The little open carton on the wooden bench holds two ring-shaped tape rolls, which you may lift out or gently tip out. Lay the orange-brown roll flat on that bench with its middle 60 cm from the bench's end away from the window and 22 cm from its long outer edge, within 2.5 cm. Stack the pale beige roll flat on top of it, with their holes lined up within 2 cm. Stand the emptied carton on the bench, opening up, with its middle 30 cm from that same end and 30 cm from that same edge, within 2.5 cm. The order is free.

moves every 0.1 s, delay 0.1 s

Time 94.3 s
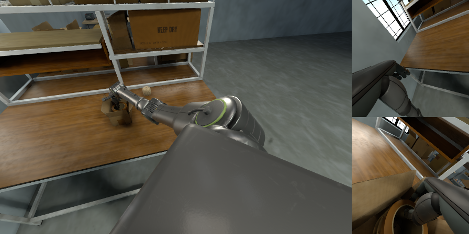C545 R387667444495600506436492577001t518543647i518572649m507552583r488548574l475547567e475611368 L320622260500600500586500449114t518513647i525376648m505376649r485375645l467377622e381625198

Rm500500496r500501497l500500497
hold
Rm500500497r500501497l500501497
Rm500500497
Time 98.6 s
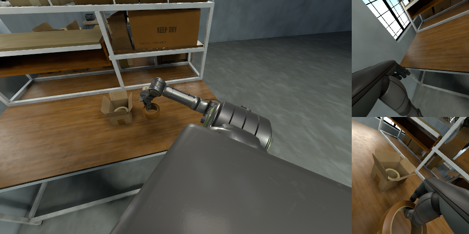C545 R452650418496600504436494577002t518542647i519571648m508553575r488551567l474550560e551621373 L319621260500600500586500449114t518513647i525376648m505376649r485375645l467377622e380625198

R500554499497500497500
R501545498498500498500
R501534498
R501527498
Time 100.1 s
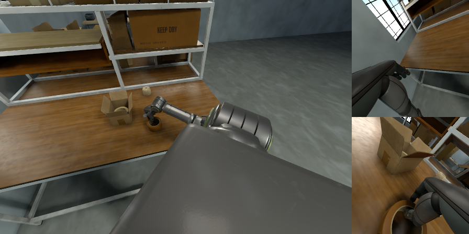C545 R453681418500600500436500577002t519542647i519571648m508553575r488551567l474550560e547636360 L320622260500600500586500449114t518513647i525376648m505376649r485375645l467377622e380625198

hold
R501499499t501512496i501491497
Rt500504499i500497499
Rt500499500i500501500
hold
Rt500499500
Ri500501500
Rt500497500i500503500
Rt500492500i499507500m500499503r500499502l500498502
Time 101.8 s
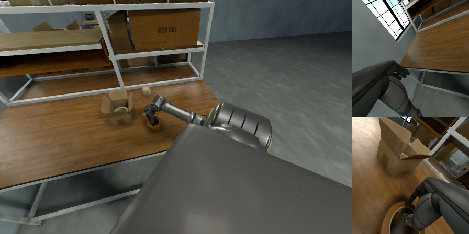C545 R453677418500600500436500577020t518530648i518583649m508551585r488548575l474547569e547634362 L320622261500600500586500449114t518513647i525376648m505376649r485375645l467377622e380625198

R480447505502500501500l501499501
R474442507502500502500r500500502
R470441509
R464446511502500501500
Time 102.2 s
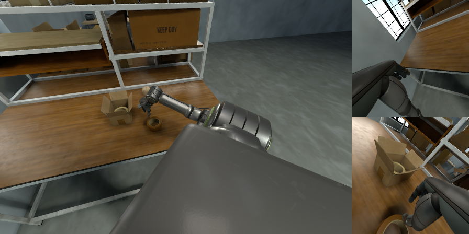C545 R447660420499600502436498577020t518529648i518583649m508551588r488548578l475546571e543628369 L320622260500600500586500449114t518513647i525376648m505376649r485375645l467377622e380625198

R457454514502500501500
R448468516502500502500
R442481518502500502500
R438493519502500502500
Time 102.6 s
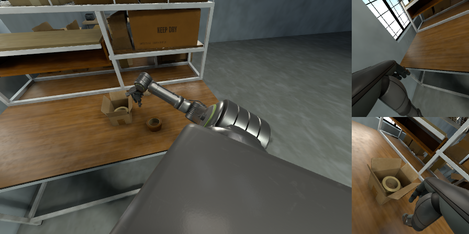C545 R432644425497600503436496577020t518529648i518583649m508551588r488548578l475546571e526622376 L320622260500600500586500449114t518513647i525376648m505376649r485375645l467377622e380625198

R437498519503500502500
R438502519
R440504518503500501500
R448507515
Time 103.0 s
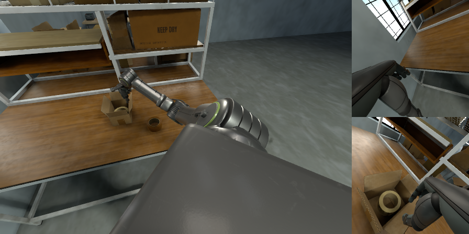C545 R410643433495600505436493577020t518529648i518583649m508551588r488548579l475546571e502620374 L320622260500600500586500449114t518513647i525376648m505376649r485375645l467377622e381625198

R457509512
R471509508
R482506505
R492504502
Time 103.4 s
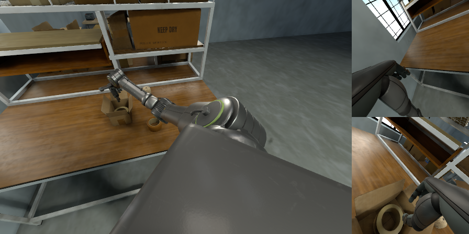C545 R394645438495600506436493577020t518529648i518583649m508551588r488548579l475546571e485614372 L320622260500600500586500449114t518513647i525376648m505376649r485375645l467377622e381625198

hold
hold
hold
hold
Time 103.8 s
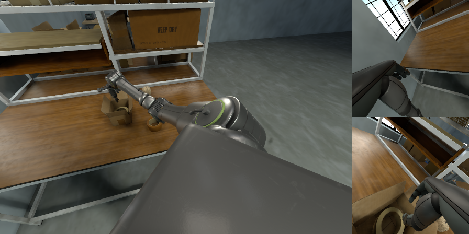C545 R391647439495600507436492577020t518529648i518583649m508551588r488548579l475546571e482613371 L320622260500600500586500449114t518513647i525376648m505376649r485375645l467377622e381625198

R500503499
R499508500
R497518503
R495527505500500501500
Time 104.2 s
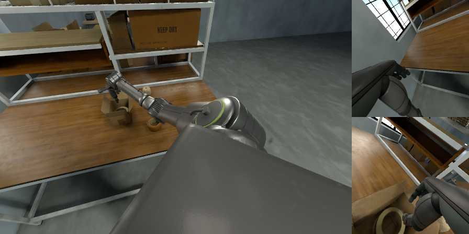C545 R391649440495600507437491577020t518529648i518583649m508551588r488548579l475546571e482613371 L320622260500600500586500449114t518513647i525376648m505376649r485375645l467377622e381625198

R493538507
R492546508
R493547507
R495543505
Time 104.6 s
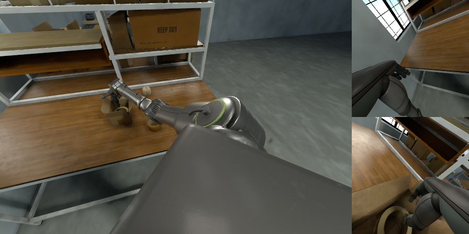C545 R388663443494600506437492577020t518529648i518583649m508551588r488548579l475546571e479613369 L320622260500600500586500449114t518513647i525376648m505376649r485375645l467377622e381625198

R498535502
R500527500t500501500
R501519499t500504500i500496500
R501514498i500493500
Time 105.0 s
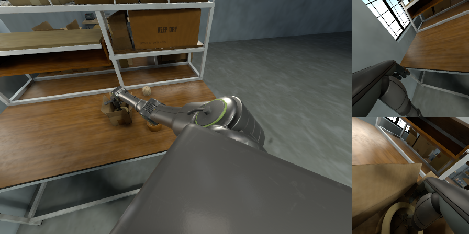C545 R387676444494600506437491577019t518530648i518583649m508551588r488548579l475546571e473611367 L320622260500600500586500449114t518513647i525376648m505376649r485375645l467377622e381625198

R501507498t500503500i500491500
Rt500503500i500496500
Rt500503500i500497500
Ri500497500
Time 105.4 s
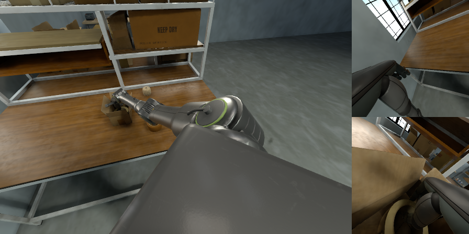C545 R387679444494600507437491577011t518534648i518575649m508551588r488548579l475546571e472610366 L320622260500600500586500449114t518513647i525376648m505376649r485375645l467377622e381625198

Rt499503500i500496500
Rt500503500i500498500
Rt500504500i500501500
Rt500504500i500502500
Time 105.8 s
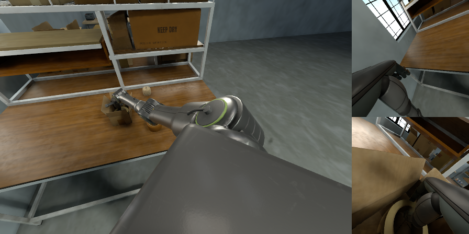C545 R387679444494600507437491577007t518538648i518573649m508551588r488548579l475546571e472610366 L320622260500600500586500449114t518513647i525376648m505376649r485375645l467377622e381625198

hold
Rt500501500
Rt500504499i500494499m499500499r500500499
Rt501510497i502488497m500500496r500500497l500501497
Rt501515495i502484495r500500496l501500497
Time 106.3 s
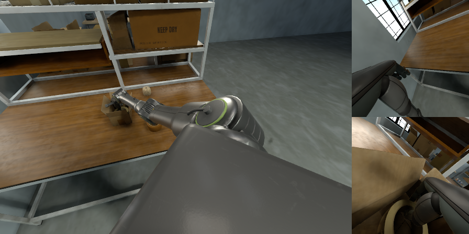C545 R387679444494600507437491577003t518541648i518573649m507551588r488548578l475546571e472610366 L320622260500600500586500449114t518513647i525376648m505376649r485375645l467377622e381625198

Ri502486495m500500496l501501497
Rt501515495i502486495m500500496r500500497l501501497
Rm500500496r500500497
Rm500500496r500500497l500500497
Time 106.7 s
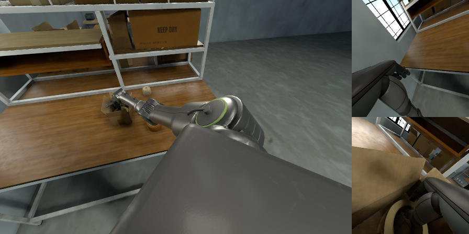C545 R387679444494600507437491577002t518542647i519571649m508552582r489548574l475548566e472610366 L320622260500600500586500449114t518513647i525376648m505376649r485375645l467377622e381625198

Rm500500496r500501497l500500497
Rm500500496r500501497
Rm500500497r499501497l500501497
Rm500501497r499501497
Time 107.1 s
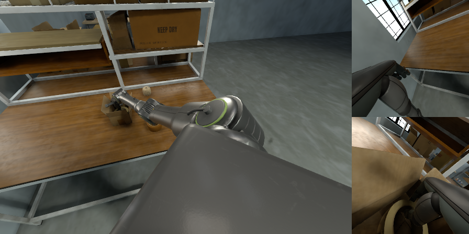C545 R387679444494600507437491577002t518542647i519571649m508552577r489548570l475548563e472610366 L320622260500600500586500449114t518513647i525376648m505376649r485375645l467377622e381625198

hold
R502496497m500501499r500502499l500501499
hold
hold
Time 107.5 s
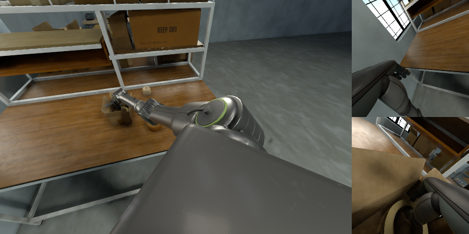C545 R387679444494600507437491577002t518542647i519571649m508553575r488550567l474549561e472611366 L320622260500600500586500449114t518513647i525376648m505376649r485375645l467377622e381625198

R502498498
hold
hold
R502493498
R502486498
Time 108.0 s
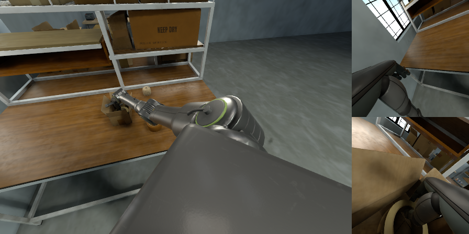C545 R387679444494600507437491577002t518542647i519571649m508553575r488550567l474549561e472611366 L320622260500600500586500449114t518513647i525376648m505376649r485375645l467377622e381625198

R502475499
R501464499
R501450499
R502439498500500500500
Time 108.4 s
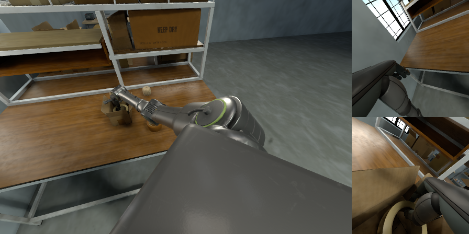C545 R387670444494600507437491577003t518541648i519571648m508553575r488550567l474549561e475612367 L320622260500600500586500449114t518513647i525376648m505376649r485375645l467377622e381625198

R506434497
R509435496
R511442495
R511451495
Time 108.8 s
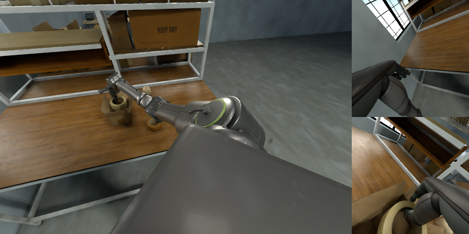C545 R389649444493599508437490577003t518541648i519571648m508553575r488550567l474549561e479611371 L320622260500600500586500449114t518513647i525376648m505376649r485375645l467377622e381625198

R509465496
R506477497
R503487498
hold
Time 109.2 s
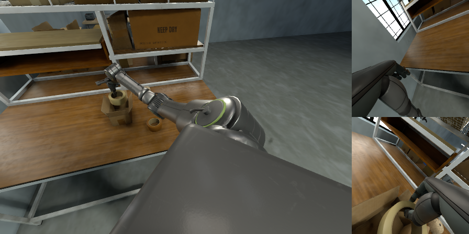C545 R392637442494600507437490577003t518541647i519571648m508553575r488550567l474549561e482608374 L320622260500600500586500449114t518513647i525376648m505376649r485375645l467377622e381625198

hold
hold
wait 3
R500499499
hold
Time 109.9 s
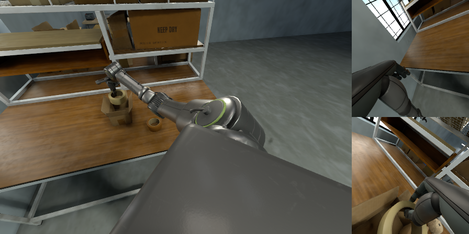C545 R392637443494600507437491577003t518541647i519571648m508553575r488550567l474549561e482608374 L320622260500600500586500449114t518513647i525376648m505376649r485375645l467377622e381625198

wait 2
R501497498
hold
R503498497
R508498496
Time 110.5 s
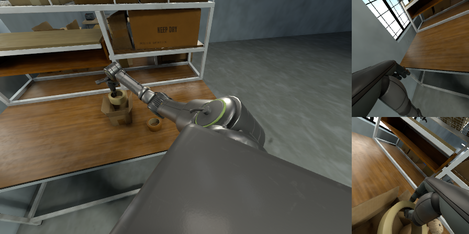C545 R392637443494600507437491577003t518541647i519571648m508553575r488550567l474549561e482608374 L320622260500600500586500449114t518513647i525376648m505376649r485375645l467377622e381625198

R516498492
R526497488
R538497484
R549498480
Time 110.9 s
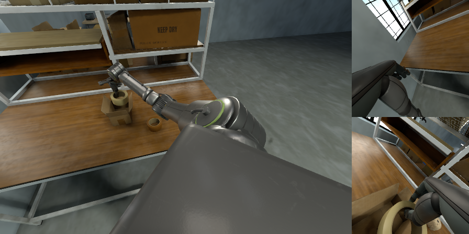C545 R398637440494600507437490577003t518541648i519571648m508553575r488550567l474549561e487611375 L320622260500600500586500449114t518513647i525376648m505376649r485375645l467377622e381625198

R558498477
R562498474
R563497473
R563498473
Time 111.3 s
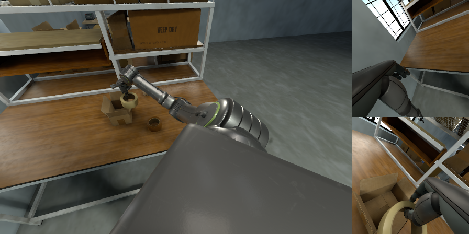C545 R417636432493599508437489577003t518541648i519571648m508553575r488550567l474549561e507618376 L320622260500600500586500449114t518513647i525376648m505376649r485375645l467377622e381625198

R563498473
R564499473t503516495i502488496r499501499
R561506475498500499500
R555519477497500498500
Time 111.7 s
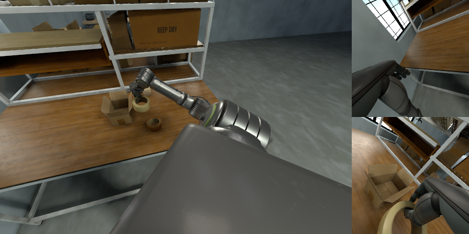C545 R439636423493599508437489577003t518541648i519571648m508553575r488551567l474549561e533619378 L320622260500600500586500449114t518513647i525376648m505376649r485375645l467377622e381625198

R541535483496500497500
R524549490495500496500
R510554496495500496500
R502550498495500496500
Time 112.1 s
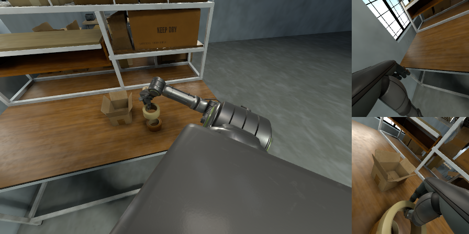C545 R452649418496600504437495577003t519541648i519571648m508553575r488551567l474549561e551619375 L319621260500600500586500449114t518513647i525376648m505376649r485375645l467377622e380625198

R500540499497500497500
R501530499
R502522498
R501516498
